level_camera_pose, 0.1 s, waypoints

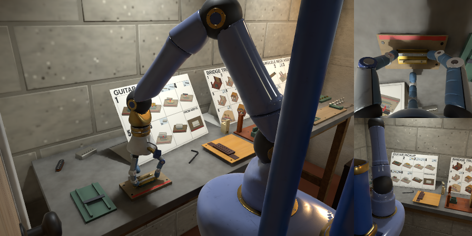R -103 493 698, 2 100 -3, -99 2 -14, 65, tips 0 -43 147, 36 22 147, -31 18 146. Base. Camera 529, 1 38 92, 100 -2 0
R474623424502600497401502486065t500500500i500500500m500500500 B500500500

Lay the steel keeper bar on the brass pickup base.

R474623424501600498401501486067t500498500i501501500m498500500
